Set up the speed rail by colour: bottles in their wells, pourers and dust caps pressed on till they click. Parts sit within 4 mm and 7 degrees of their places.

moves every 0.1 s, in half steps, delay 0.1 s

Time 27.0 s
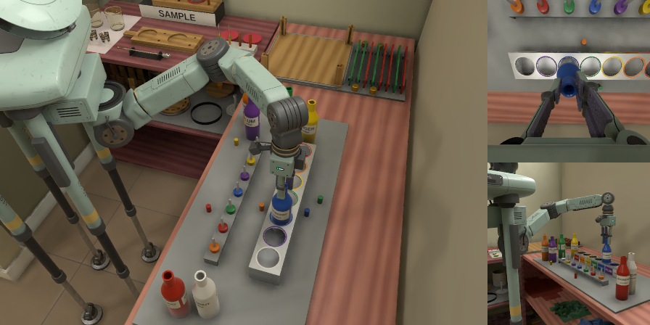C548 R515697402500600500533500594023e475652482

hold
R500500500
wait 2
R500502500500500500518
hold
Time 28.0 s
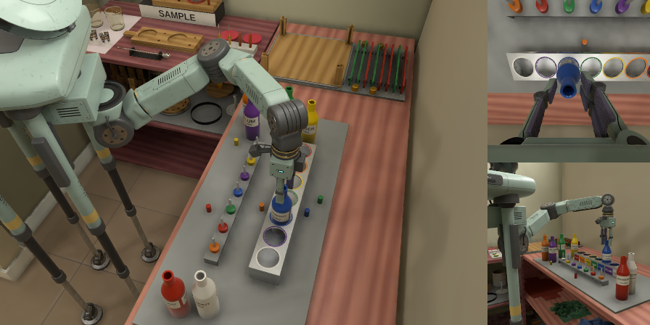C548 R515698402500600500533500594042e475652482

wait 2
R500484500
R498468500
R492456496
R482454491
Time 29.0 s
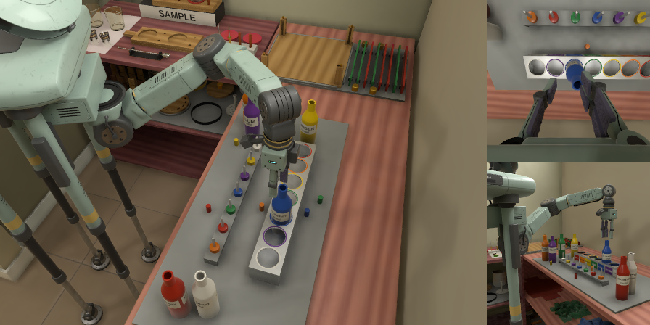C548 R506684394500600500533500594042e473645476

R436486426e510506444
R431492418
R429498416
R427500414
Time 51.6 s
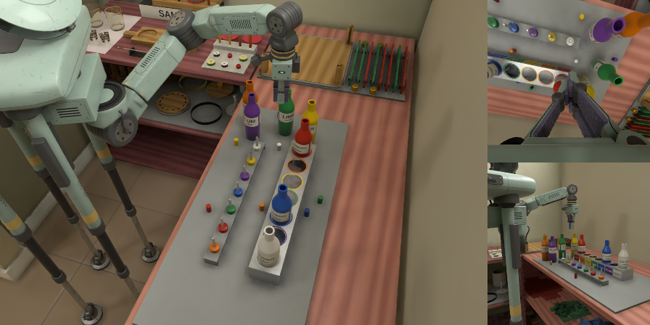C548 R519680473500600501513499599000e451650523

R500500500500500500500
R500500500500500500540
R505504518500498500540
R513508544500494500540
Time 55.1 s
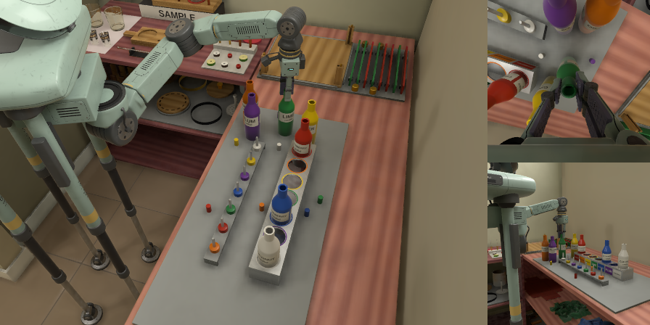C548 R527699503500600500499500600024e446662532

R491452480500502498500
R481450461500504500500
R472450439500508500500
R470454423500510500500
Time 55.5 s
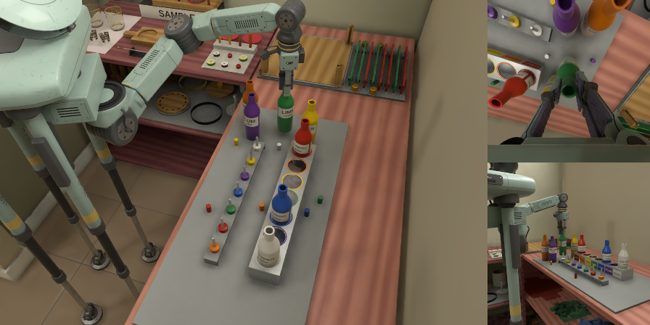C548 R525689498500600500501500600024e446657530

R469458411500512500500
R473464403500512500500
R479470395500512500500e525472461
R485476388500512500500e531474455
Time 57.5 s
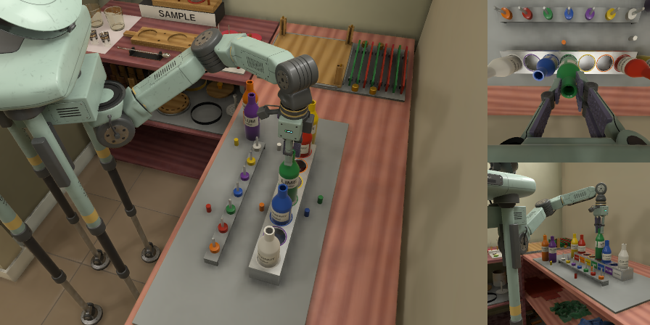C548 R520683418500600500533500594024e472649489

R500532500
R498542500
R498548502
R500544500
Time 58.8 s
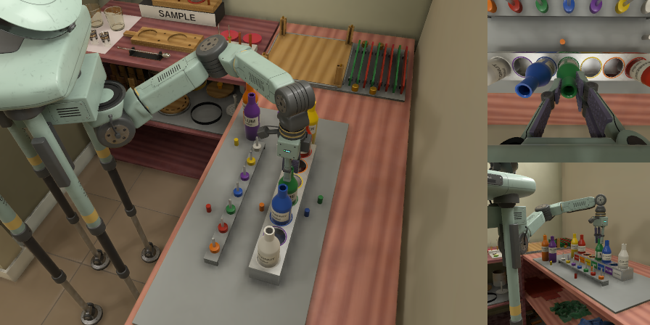C548 R520698418500600500533500594028e473656493

hold
hold
hold
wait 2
R502484500
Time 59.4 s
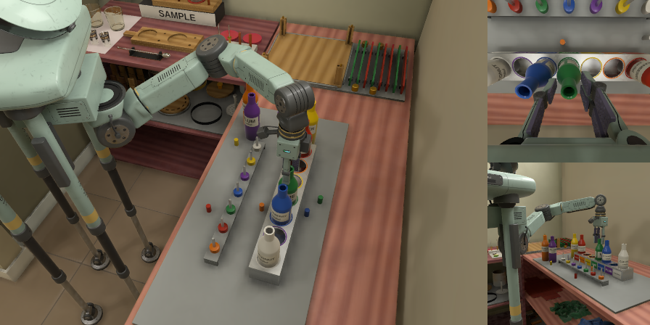C548 R520698418500600500533500594042e473656493

R502468502
R500456504500498500500
R502454508500494500500
R509456526500492500500
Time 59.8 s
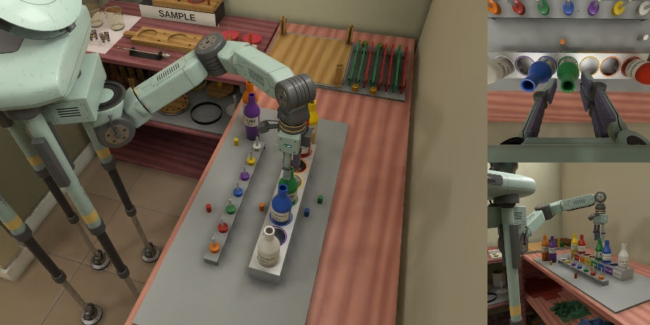C548 R520691419500600500532500595042e472652492

R517464545500490500500
R524472565500488500500e481484529
R528480577500488500500
R533486589500488500500
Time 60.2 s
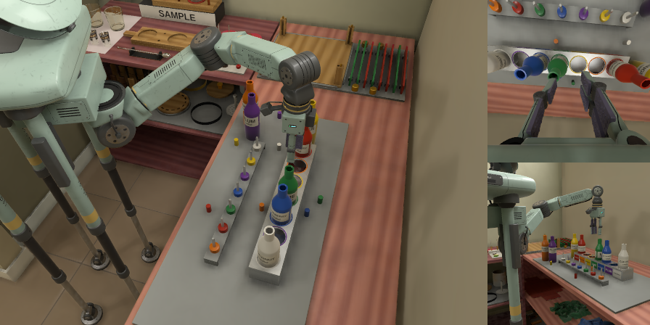C548 R524684430500600500524500597042e469649497

R537492599500488500500
R537498601502488500500
R537500605502488500500
R539504605500488500500
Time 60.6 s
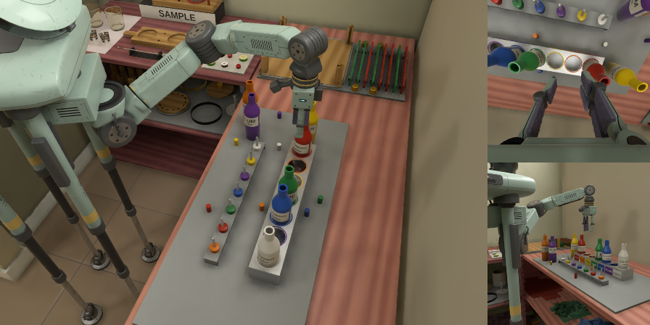C548 R532682451500600500515500599042e465650506

R539508603500488500500
R537512599502488500500
R535514593502488500500
R530516579502490498500
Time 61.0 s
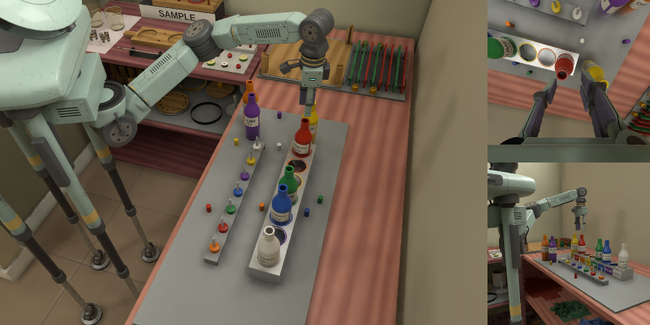C548 R540684473499600500506500600042e463653510

R526518567502490498500
R519518547500492500500
R513516530500494500500
R506510514
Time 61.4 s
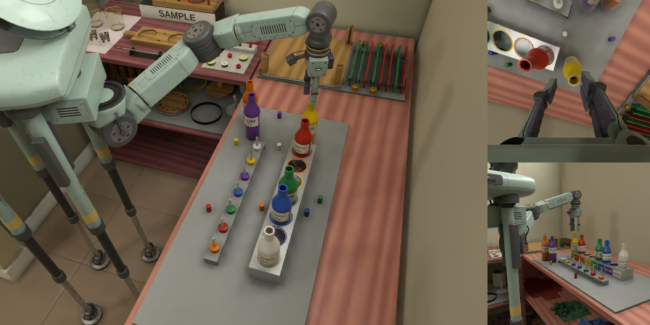C548 R545688486499600499500501600042e463655512

hold
hold
hold
R500514500
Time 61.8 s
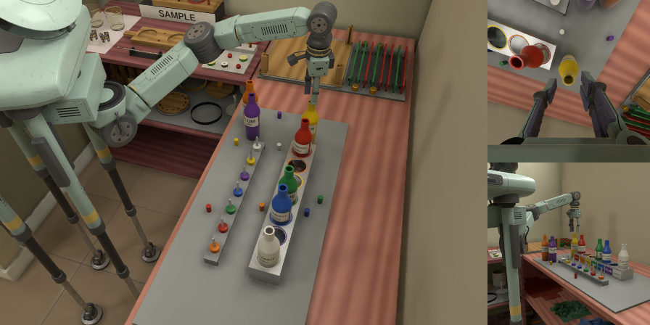C548 R545689487500600500499500600042e463656512

R500530500
R500540500
R500540498
R500530498
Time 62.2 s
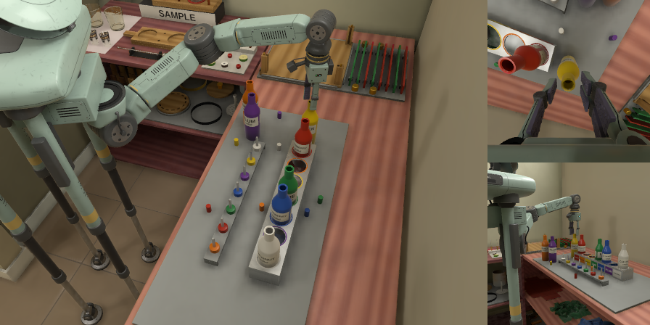C548 R545696487500600500499500600042e463659515

R498522500
hold
R500502500
hold
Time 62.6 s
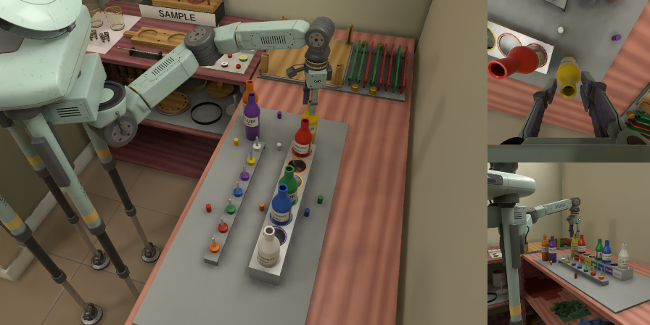C548 R545699487500600500499500600042e462660516

hold
R500500500500500500460
R500500500500500500460
R500500500500500500460
hold
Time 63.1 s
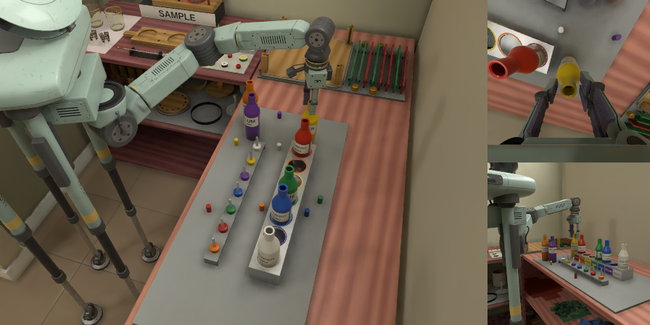C548 R545699487500600500499500600032e462660516

hold
hold
hold
hold
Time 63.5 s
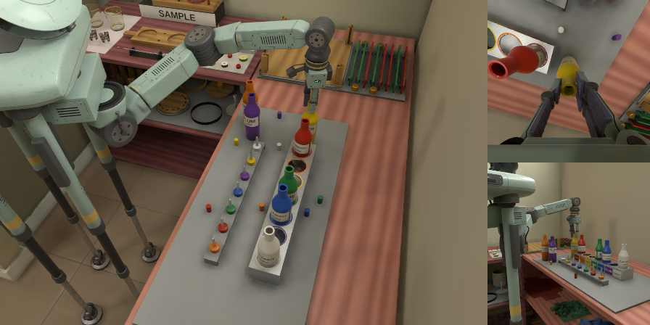C548 R545699487500600500499500600024e462660516

R500482500
R502462500
R514440496500502500500
R528426487500506498500
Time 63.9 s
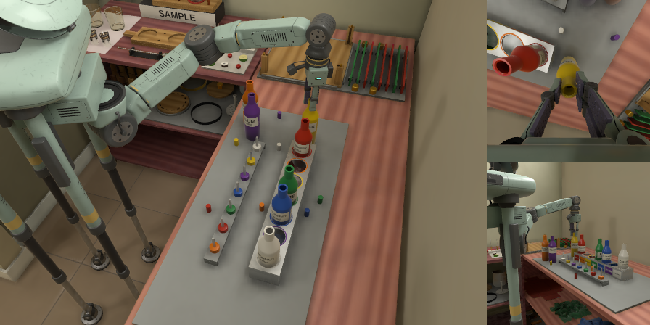C548 R546694487499600500499500600024e464657512

R535428467500510498500
R536436445502512498500
R532456423502514500500
R523476409502514500500
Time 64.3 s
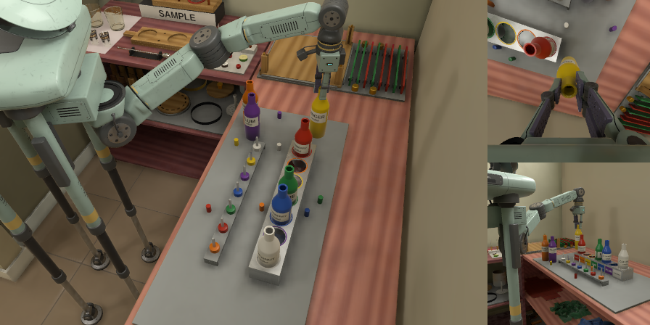C548 R553680479500600500507500600024e472652493

R509494398500514498500
R495500392500514498500
R473502395500514500500
R451500401500514500500
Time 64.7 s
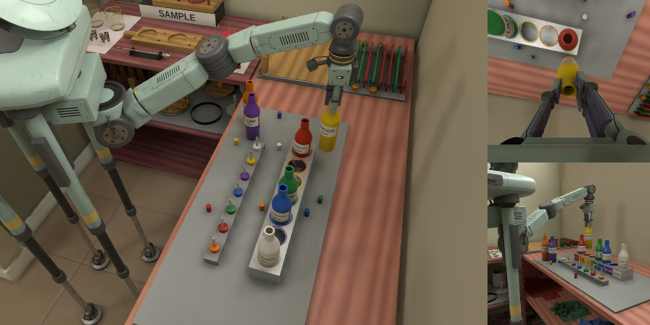C548 R554679457500600501517499599024e475651484

R430500420498514500500
R414502435498512500500
R410506449498512502500
R415508461500512502500e481492539
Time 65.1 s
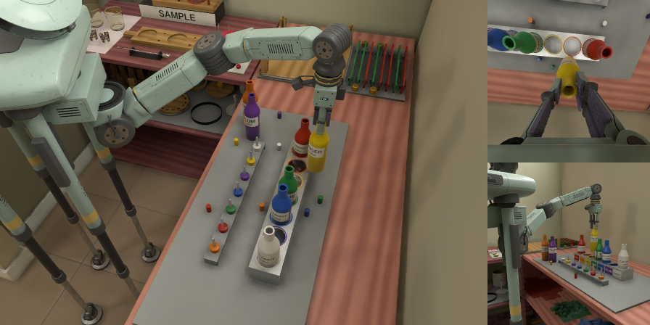C548 R539679439501600501527499596024e471650493

R431508472500510502500e483494531
R453504483500506502500e491498518
R478502493e496500510
Re498500504
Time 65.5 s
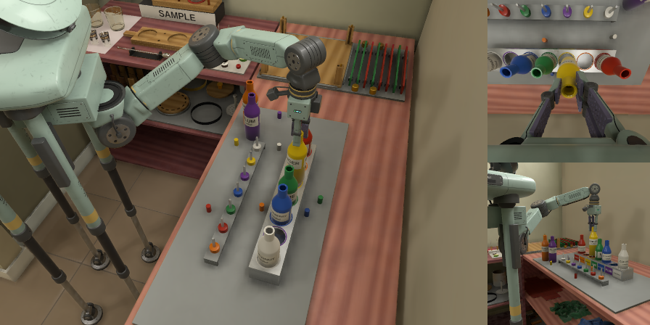C548 R526681433500600500533499594024e469650497

hold
R500498500
hold
R500504500
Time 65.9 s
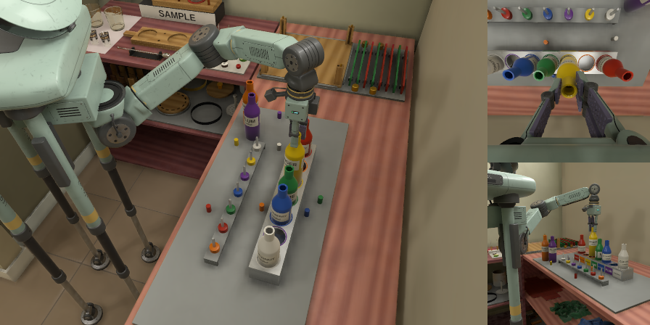C548 R526681433500600500533500594024e469650497

R500512500
R500522500
R500530500
R498542500
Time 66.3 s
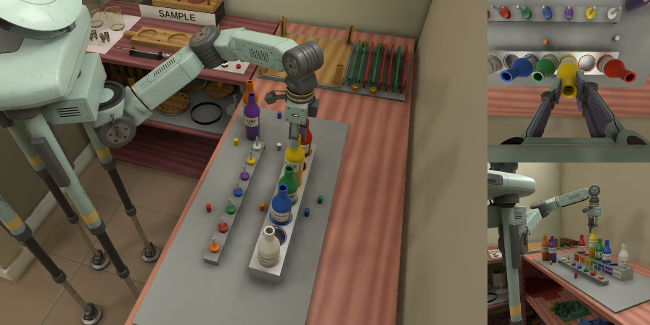C548 R526685433500600501533499594024e469652499

R498548500
R500544500
R500534500
R500522500
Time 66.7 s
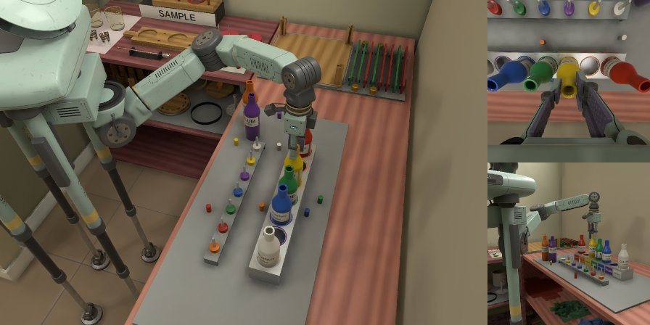C548 R526695433500600501533499594024e470656501

R500512500
R500504500
hold
hold
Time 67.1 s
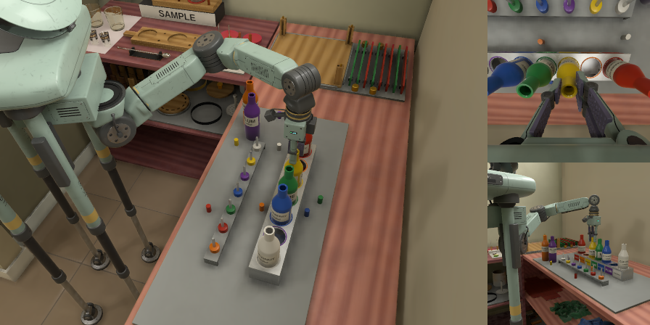C548 R526698433500600500533500594024e470657502

R500502500500500500518
hold
hold
hold
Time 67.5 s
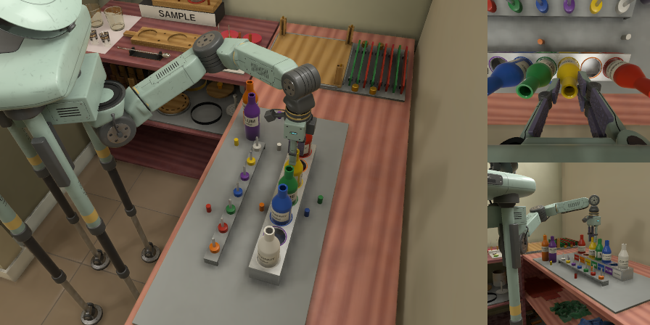C548 R526698433500600500533500594038e470657502

hold
hold
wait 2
R500484500
R496468502
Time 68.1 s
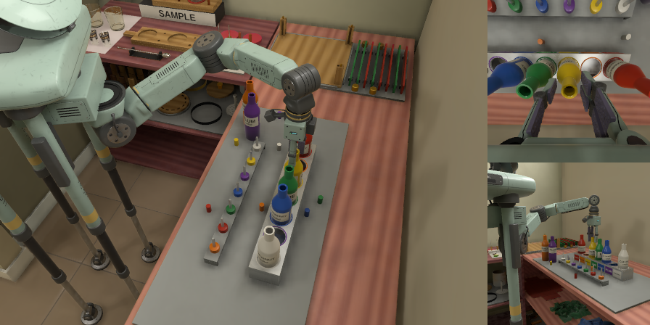C548 R526697433500600500533500594042e470657501

R482458515500498500500
R469458531500496500500
R462460553500492500500
R456466575500490502500
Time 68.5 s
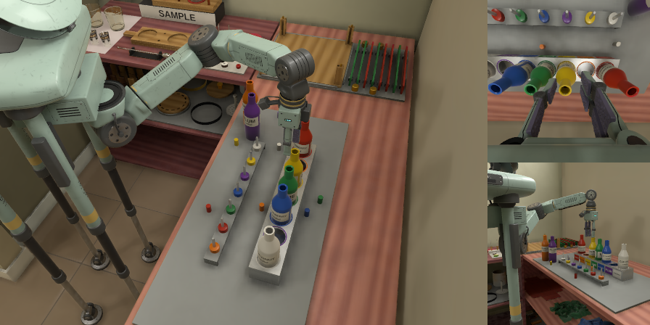C548 R519687442501600500529499596042e465653507

R459474593500488502500
R463482599500488500500e438494572
R467488607500488500500e432498572
R469492609500488502500e434504566
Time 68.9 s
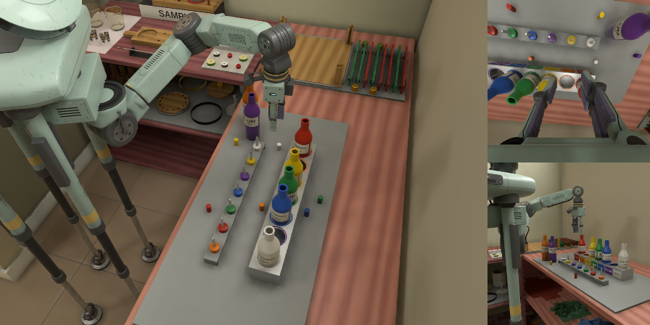C548 R511683461501600500521500598042e452652522

R471496611500488502500
R473498611500488502500
R473502609500488502500
R475504607500488500500
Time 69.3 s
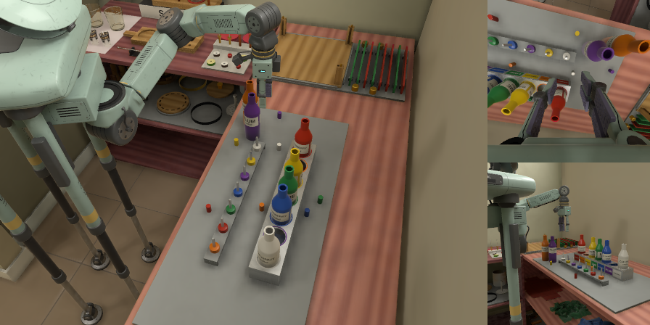C548 R505683485500600499512501599042e437655535

R475508607502488500500
R475512609502488502500e429498532
R479516597500490502500e429484522
R481516583500490500500
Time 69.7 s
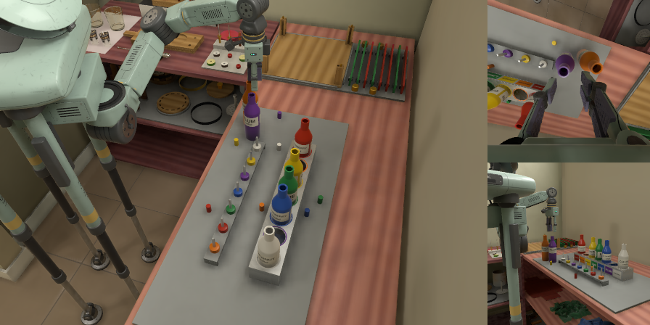C548 R500685507500600499504501600042e422656542

R486518560502492500500
R491518540502494500500
R495510518
hold
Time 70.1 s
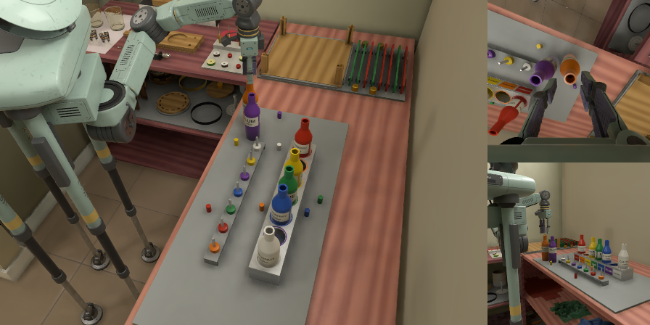C548 R497689517500600500499500600042e417658545

hold
hold
hold
R500516500
R502532500
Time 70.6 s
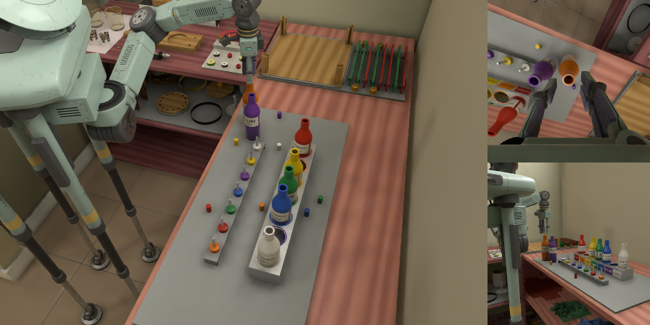C548 R497690517500600500499500600042e416659545

R502540500
R500538500
R498530500
R500520500
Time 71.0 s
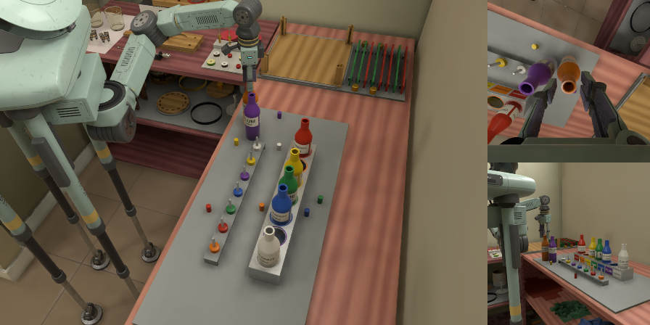C548 R497698517500600500499500600042e416663547

R500512500
hold
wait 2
R500500500500500500460
R500500500500500500460
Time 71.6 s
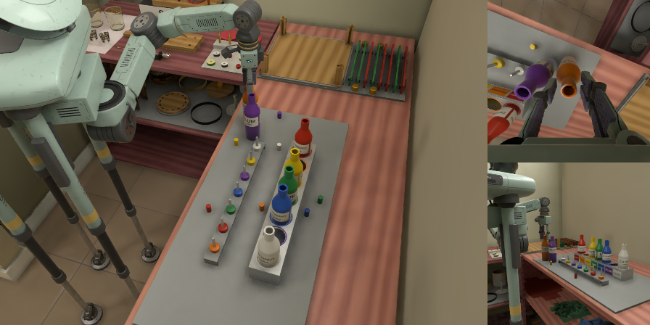C548 R497699517500600500499500600042e416663547

R500500500500500500460
R500500500500500500463
hold
hold
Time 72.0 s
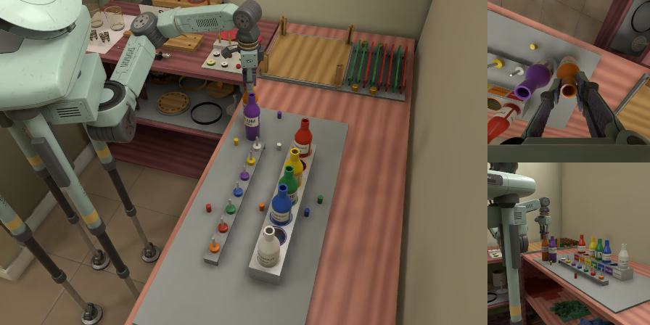C548 R497699517500600500499500600024e416663547

hold
hold
hold
hold
R500482500
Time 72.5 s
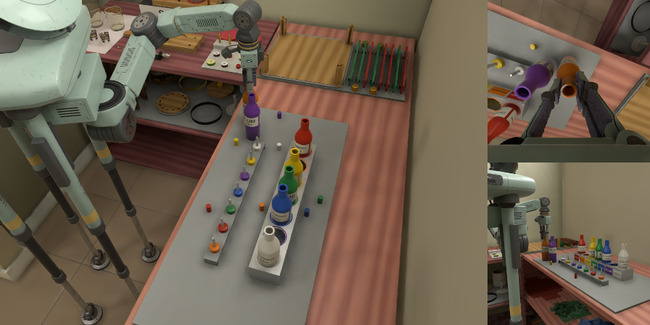C548 R497699517500600500499500600024e416663547

R504464500
R526456503500502500500
R550454504500504500500
R570458488500508500500
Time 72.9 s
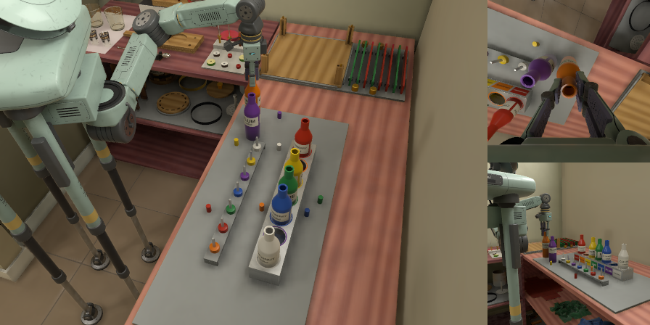C548 R503691517500600499501501600024e422659544

R575460466502512498500
R568464438502512498500
R551468416500512498500
R531470401500512498500e551474456
